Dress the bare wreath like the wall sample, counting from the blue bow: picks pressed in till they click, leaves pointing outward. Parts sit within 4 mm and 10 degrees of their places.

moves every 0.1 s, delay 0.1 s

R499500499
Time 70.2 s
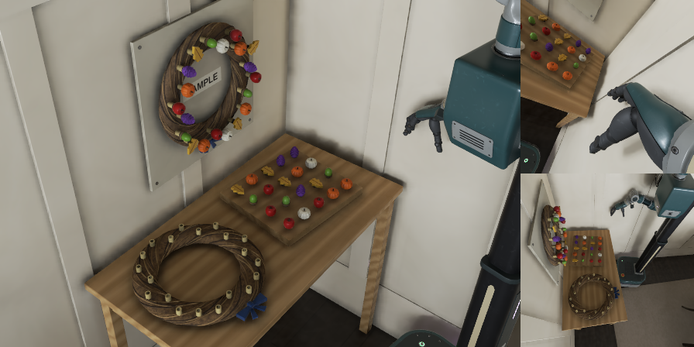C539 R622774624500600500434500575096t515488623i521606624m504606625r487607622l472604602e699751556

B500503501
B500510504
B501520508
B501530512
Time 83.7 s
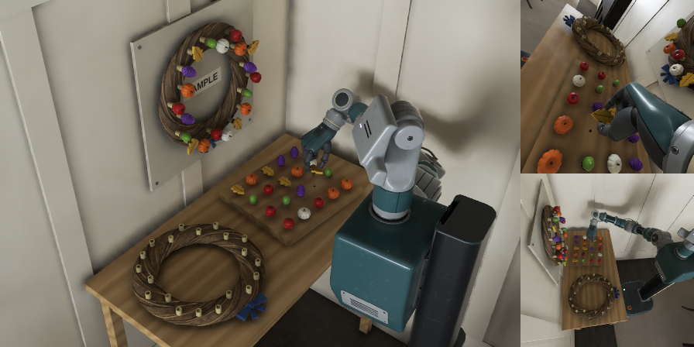C539 R542799623496600498414496449017t515524624i515569625m506543566r490541559l479540554e610768576

R475489441499491500500
R474494439499491500500
R473497439499491500500
R473499438499491500500
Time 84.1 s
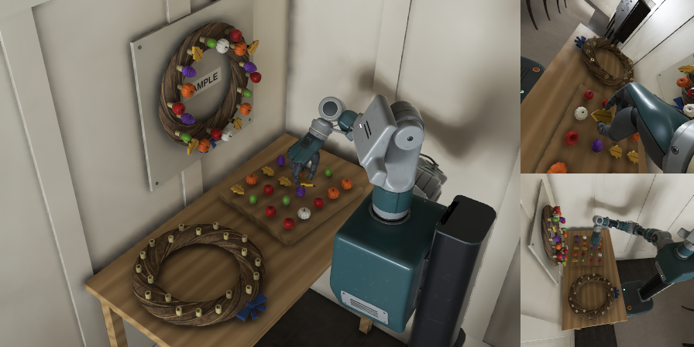C539 R531793599497600498422497438017t515524624i515569625m506543566r490541559l479540554e612772573

R474499439499491501500
R474499439499491501500
R473500439499491500500
R473501439499491500500
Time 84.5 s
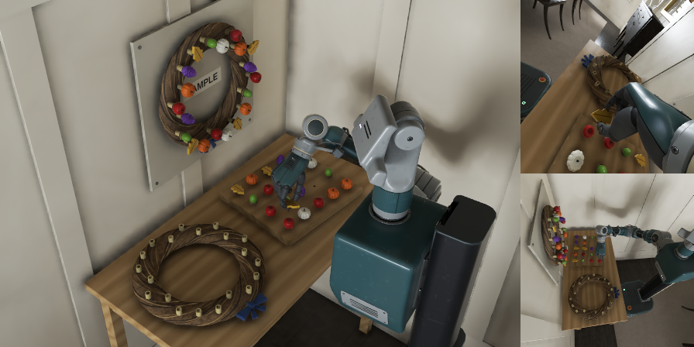C539 R520792574498600497431496428017t515524624i515569625m506543566r490541559l479540554e607777571

R474502440499492501500
R474502439499492501500
R475502441499491500500e463516491
R476503445500491500500e462515489
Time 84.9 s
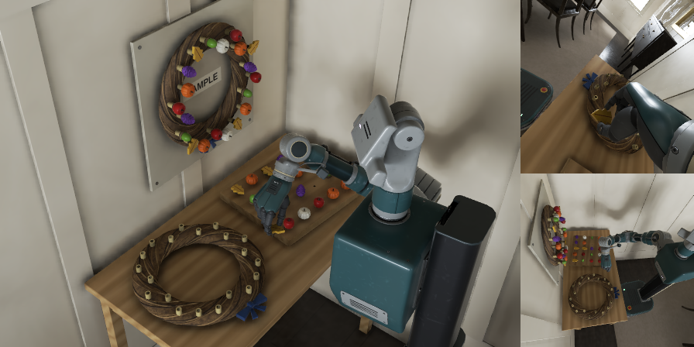C539 R508793549498600497440496420017t515524624i515569625m506543566r490541559l479540554e595783569

R481505455500493501500e469512489
R487507467500495501500
R493508481
R497508492
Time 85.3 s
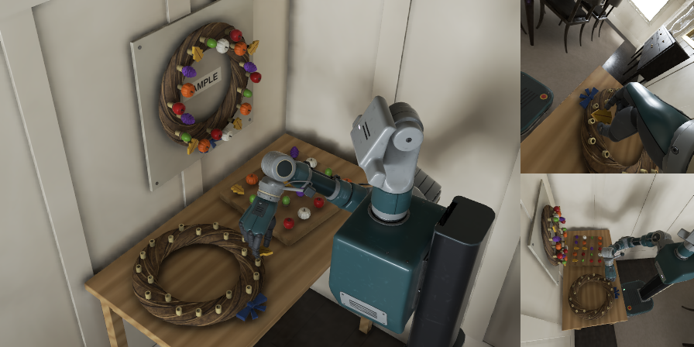C539 R500795532498600497448497414017t515524624i515569625m506543566r490541559l479540554e581789565

R499508497499500500500
R500506499
hold
hold
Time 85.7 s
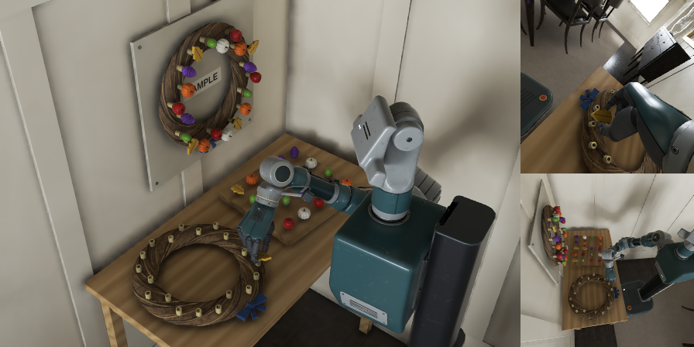C539 R500797531498600496449496414017t515524624i515569625m506543566r490541559l479540554e581790563

hold
hold
hold
R500501500
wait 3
R499508500
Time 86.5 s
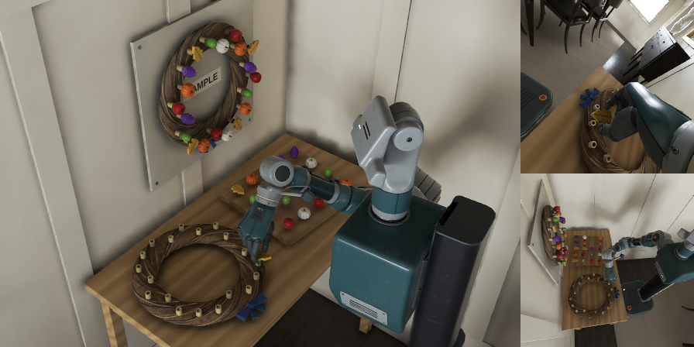C539 R499797532498600496448496414017t515524624i515569625m506543566r490541559l479540554e581790563

R497516501501501500500
R496519500501502500500
R498516499
R499514499t501506499m500501500r500501499l500501499
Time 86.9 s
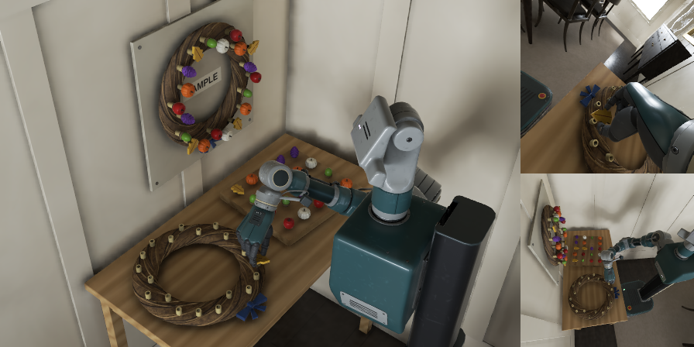C539 R498802532498600497447496415017t515524624i515569625m506543566r490541559l479540554e583791562

R500512499500500501500
R500510499
R500508499
hold
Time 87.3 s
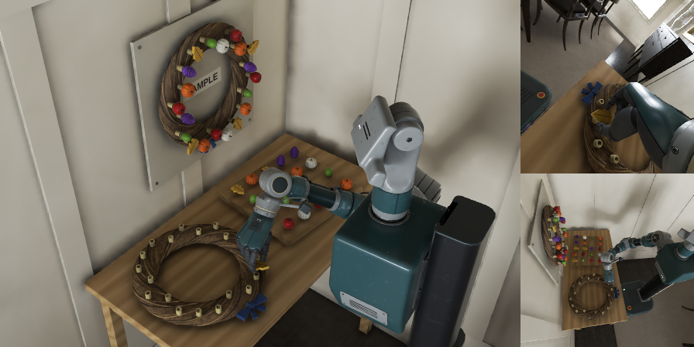C539 R498807532497600497447496415018t515523624i515569625m506544566r490542558l478541553e585792561

hold
hold
R501505499
R501508499
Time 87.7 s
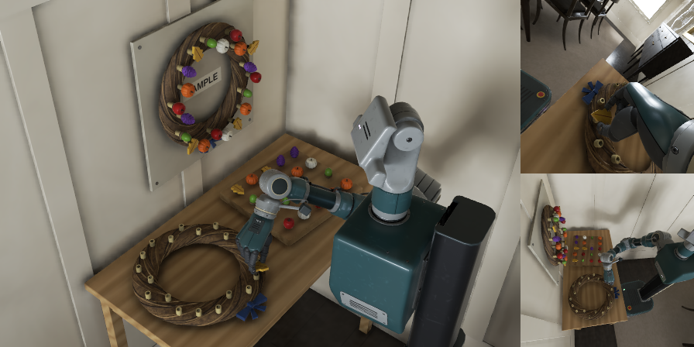C539 R498808532497600497447496415018t515523624i515569625m506544566r490542558l478541553e585792561

R500507499
R500503499
hold
hold
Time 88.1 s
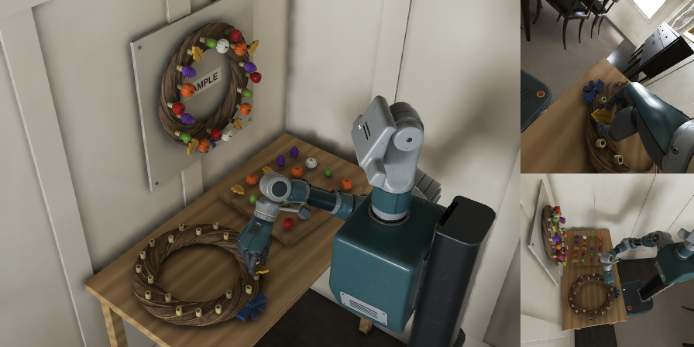C539 R498810532497600497447496415018t515524624i515569625m506544566r490542558l478541553e586793560

R500501499t500503499i500497499
R500502499t500499500i500499500
Ri500501500
Rt500498500i500501500
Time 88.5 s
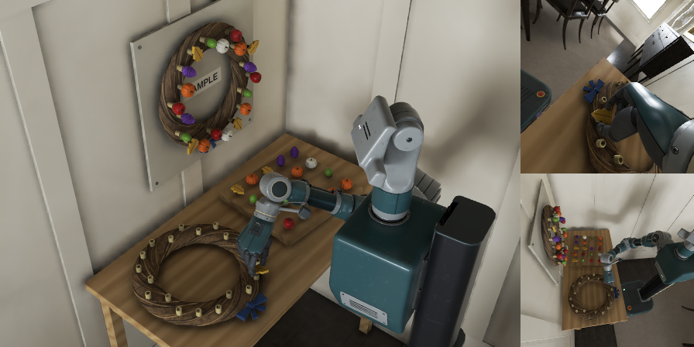C539 R498811532497600497447496415019t515523624i515570625m506544566r490542558l478541553e586793560

Rt500497500i500502500
R500499499t500497500i500502500
R500494499t500494500i500507500m500499503r500500502l500499502
R500490499i500506500m500499505l500499504
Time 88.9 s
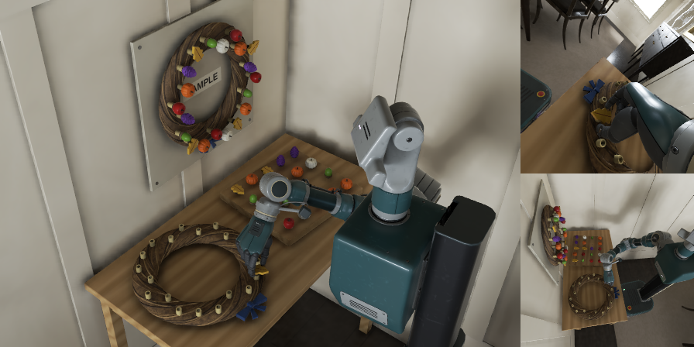C539 R498810532497600497447496415023t515520624i515573626m506544566r490542558l478541553e586793560

R501491499m500500506r500497504l500500503
R501493499m500500505r500497504l500500503
Rm500500504
Rr500500502
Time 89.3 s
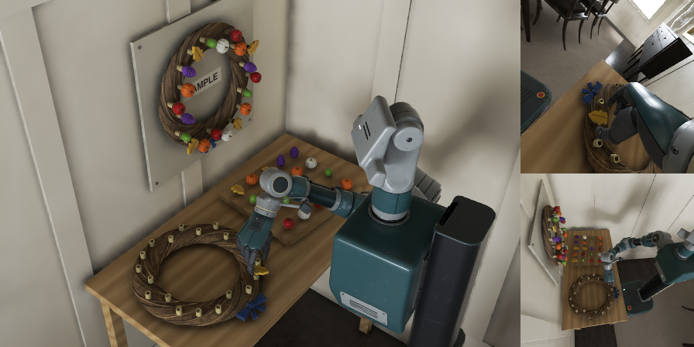C539 R498806532497600497447496415030t515516624i515578626m506544572r490539563l478540557e585792561

Rr500500502l500500501
hold
R500500500r500501502l501499502
R503500505
R506500511
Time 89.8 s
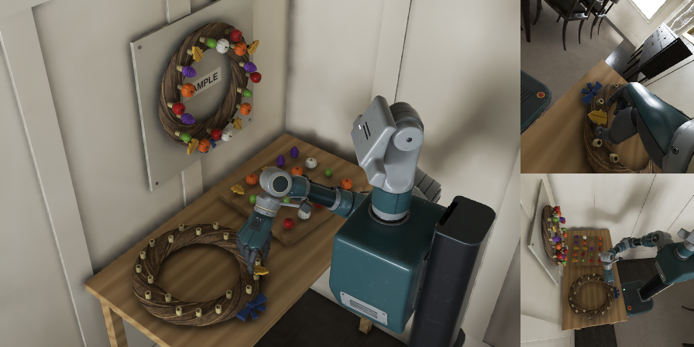C539 R498806533497600497447496415030t515516624i515578626m506543574r490539565l478540559e585792561

R508501513
R507503512
R505506507
R503508503e503501497
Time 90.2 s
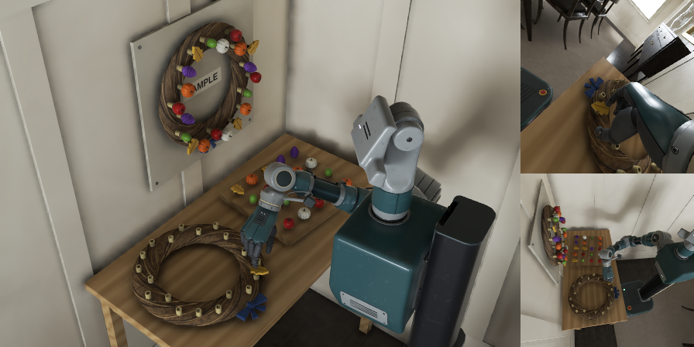C539 R501807538497600497447496415030t515516624i515578626m506543574r490540566l479539559e588790563

R501509500
R500509499
R500510499
R501512499
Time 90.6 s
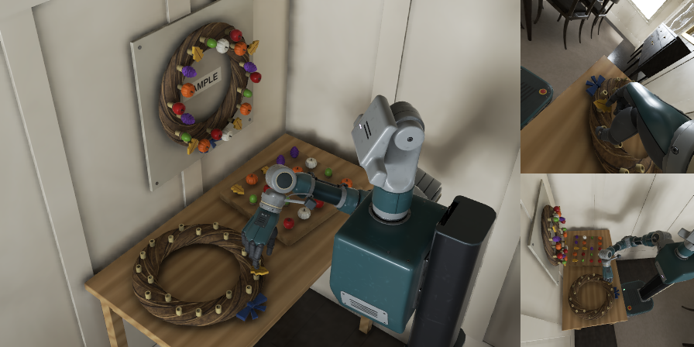C539 R501809539496600496447495415029t515516624i515577625m506543574r490540566l479539559e590791562

hold
hold
R500498499
R499486500
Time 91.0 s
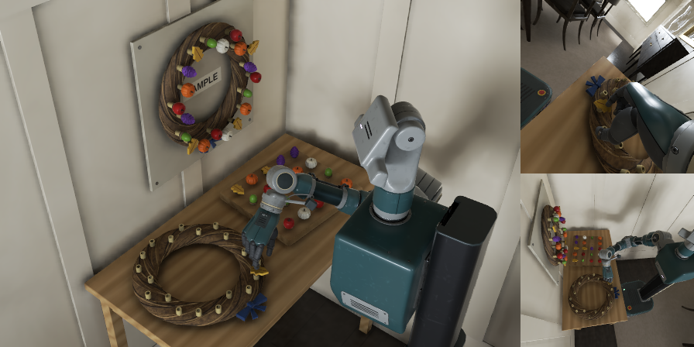C539 R502809539496600495447494415030t515516624i515577625m506543574r490540566l479539559e590791561

R499478505501502499500
R501477513501506499500
R502483523500514498500
R501489531499522498500
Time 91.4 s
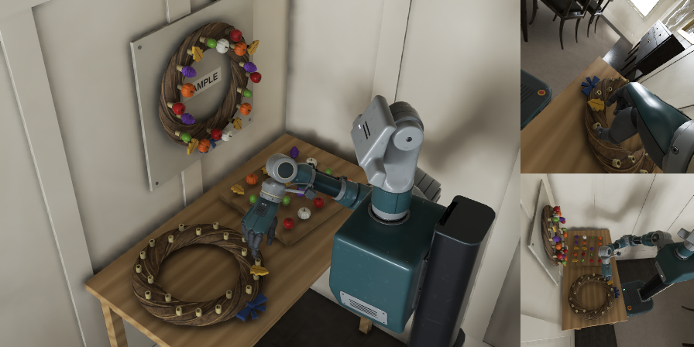C539 R501801543498600496442496419030t515516624i515578626m506543574r490540566l479539559e588789565

R501494534498527497500
R501496535498530497500e516497501
R501498536498532498500e516499499
R502499536498532499500e516499498
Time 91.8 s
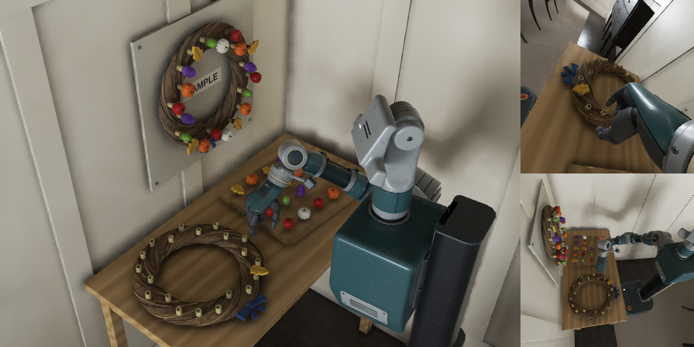C539 R502798558499600493414496449030t515516624i515578626m506543574r490540566l479539559e594787566

R502499536498532499500e513499498
R501498536498531499500
R501499536497531500500
R502499536498532500500
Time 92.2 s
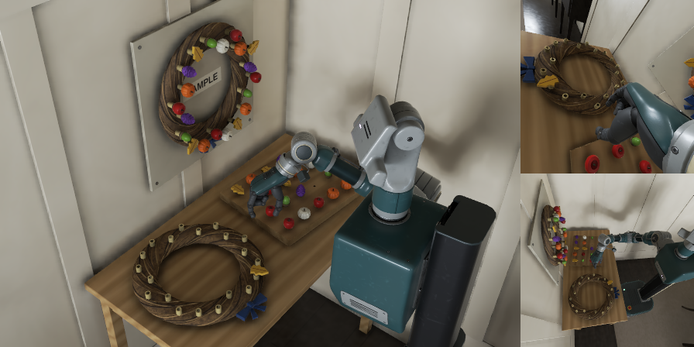C539 R503798574497599489400496493030t515516624i515578626m506543574r490540566l479539559e600787565

R502500535498532500500
R502500536498532501500
R502501536497531502500
R502500536498531502500e492507495
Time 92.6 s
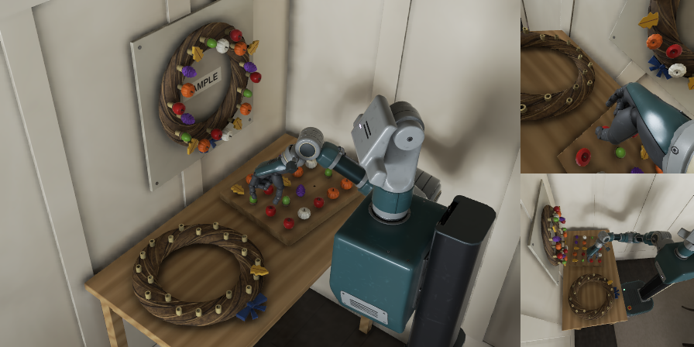C539 R504797589490599487408496539030t515516624i515578626m506543574r490540566l479539559e602788563

R502500535498532502500
R502501535498532502500
R503501536499532502500
R503501536499532503500
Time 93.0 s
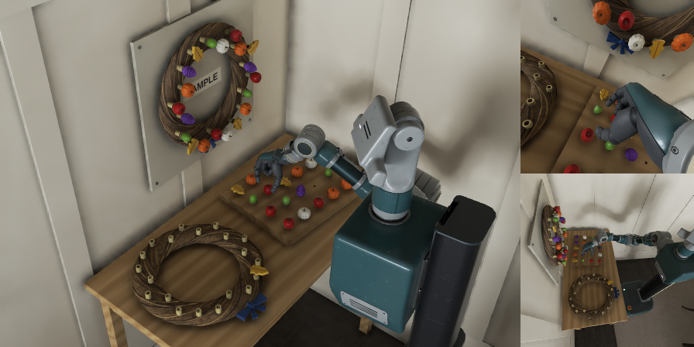C539 R505798605481598489435496576030t515516624i515578626m506543574r490540566l479539559e598791561

R503501535499532503500
R502502534499532503500
R502502535500532503500
R502502535501532503500
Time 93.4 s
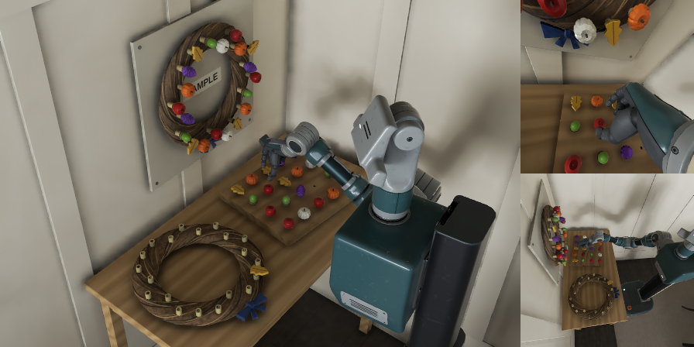C539 R506798621473596497476497597030t515516624i515578626m506543574r490540566l479539559e590793559

R502502535501531503500
R501504534501531503500
R501506534502531503500
R501509531502529503500
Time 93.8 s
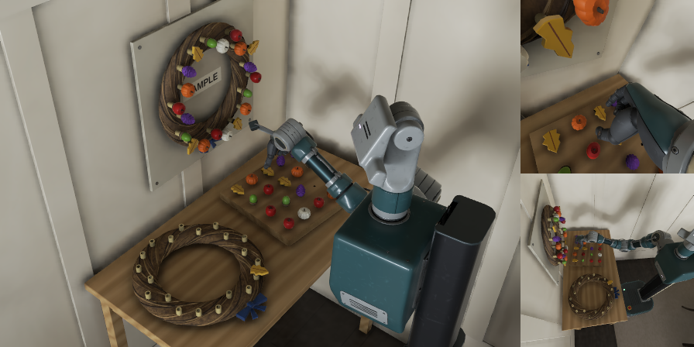C539 R507800636470595510521497598030t515516624i515578626m506543574r490540566l479539559e578793560

R501513521502521502500
R501515511501513501500
R500513503501507500500
R500509500
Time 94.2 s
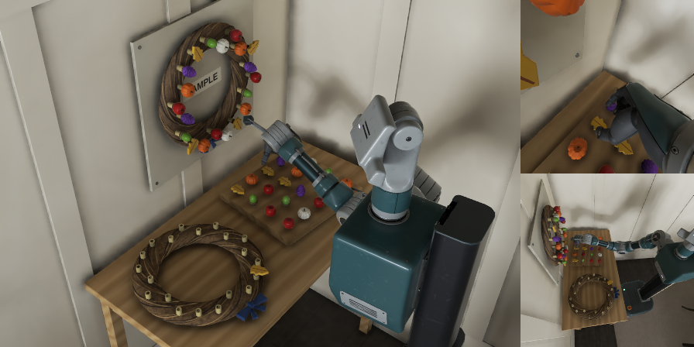C539 R508805645472594519547496588030t515516624i515578626m506543574r490540566l479539559e569791560

R500507499
R500504499
hold
hold
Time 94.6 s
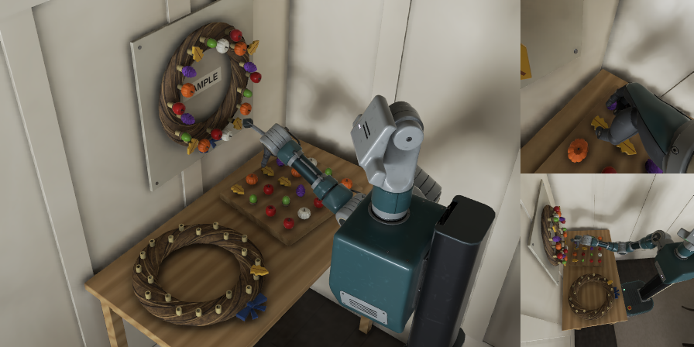C539 R508807645473594520548496588030t515516624i515578626m506543574r490540566l479539559e568792559

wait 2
R499510498500500501500
R498520497
R498523497
R499517498e503501499
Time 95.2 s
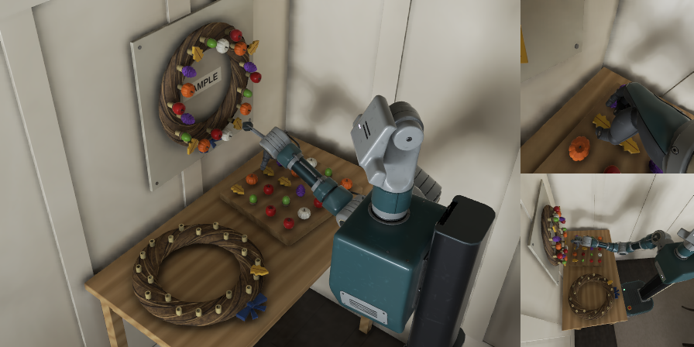C539 R507811644472594519548496588030t515516624i515578626m506543574r490540566l479539559e568793558

R500512498
R500508499
R500505499
hold
